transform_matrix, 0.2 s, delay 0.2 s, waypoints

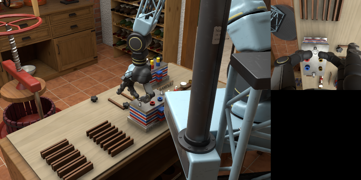R 483 276 161, 0 0 -100, 80 60 0, 16, tips 0 -22 158, 30 109 169, 0 17 160, -30 101 173. Base. Camera -529 393 810, 86 -8 -51, -10 -99 -1
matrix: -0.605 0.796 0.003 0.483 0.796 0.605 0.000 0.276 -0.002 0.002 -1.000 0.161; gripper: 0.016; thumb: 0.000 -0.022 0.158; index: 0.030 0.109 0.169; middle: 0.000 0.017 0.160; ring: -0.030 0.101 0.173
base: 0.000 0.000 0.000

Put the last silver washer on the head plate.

matrix: -0.606 0.796 -0.002 0.483 0.796 0.606 -0.003 0.276 -0.001 -0.003 -1.000 0.143; gripper: 0.001; thumb: 0.000 -0.018 0.156; index: 0.030 0.111 0.169; middle: 0.000 0.011 0.157; ring: -0.030 0.102 0.173
base: 0.000 0.000 0.001
